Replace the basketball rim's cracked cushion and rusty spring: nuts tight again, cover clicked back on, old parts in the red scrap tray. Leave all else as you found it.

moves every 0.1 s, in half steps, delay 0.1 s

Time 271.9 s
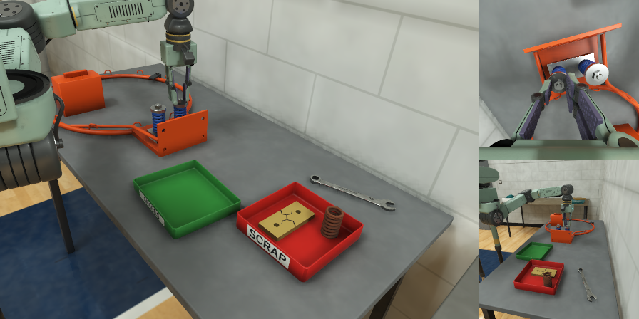C532 R466601494500600500418500443025e386552453

R500500500500388500500
R500500500500386500500
R500500500500384500500
R500500500500384500500e499496498
R500500500500384500500
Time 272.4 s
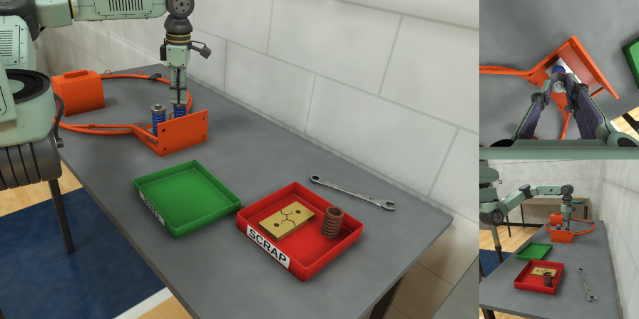C532 R466601494500600500512500401025e387545451

R500500500500388500500e499506503
R500498500500386500500e499506503
R500500500500386500500e502498499
R500500500500388500500e500502500
R500500500500386500500
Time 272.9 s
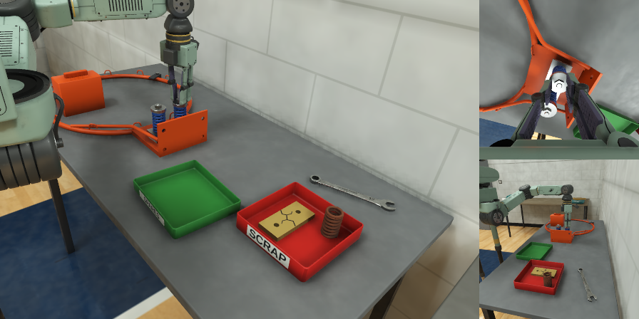C532 R466601494500600500594500465025e386545451

R500500500500386500500e501502502
R500500500500384500500e499506503
R500502500500388500500e502496499
R500500500500384500500e501504502
R499498498500386500500
